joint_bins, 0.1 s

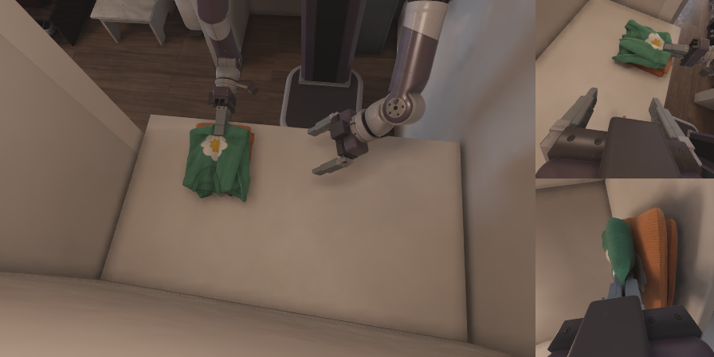R joints 20 71 57 54 -21 -78 89, 541 -281 65, 97 2 -24, -24 -1 -97, 8. L joints -3 61 38 28 57 55 -110, 626 7 188, 16 -69 -70, -97 -22 -1, 94. Torso joints 837. Base. Camera 960 9 916, -32 -14 -94, -16 98 -9

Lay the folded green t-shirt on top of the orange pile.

129 130 128 127 127 125 128 19 128 128 128 128 128 128 128 254 128 128 128 128
